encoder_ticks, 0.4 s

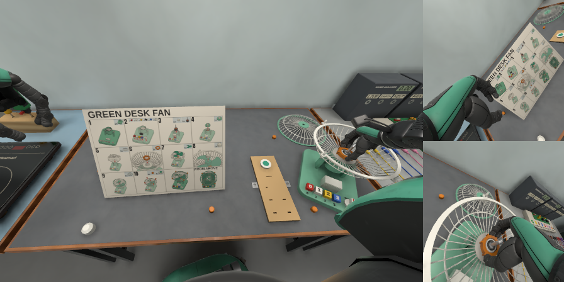R joints 43 129 -73 123 57 -29 73, 290 -583 139, 1 0 -100, 74 -67 1, 43, tips 15 21 124, 24 76 125, 6 81 125, -10 42 56, -22 41 51. L joints 104 79 -73 125 98 -74 13, 416 220 341, 0 0 -100, -82 57 0, 26, tips 15 -27 124, 24 -67 125, 6 -67 125, -10 -40 66, -21 -39 59. Torso joints 275. Base. Camera 118 -26 530, 65 -23 -72, -30 -95 3
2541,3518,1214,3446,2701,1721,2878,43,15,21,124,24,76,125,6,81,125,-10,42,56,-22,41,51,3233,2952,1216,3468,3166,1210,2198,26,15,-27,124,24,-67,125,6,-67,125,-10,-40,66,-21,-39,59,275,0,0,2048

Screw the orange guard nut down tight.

2580,3379,1296,3442,2691,1259,3296,28,17,34,122,23,68,124,6,72,124,-10,42,56,-21,41,51,3233,2952,1215,3468,3165,1210,2199,25,15,-26,124,24,-67,125,6,-67,124,-10,-40,66,-21,-40,59,275,0,0,2048
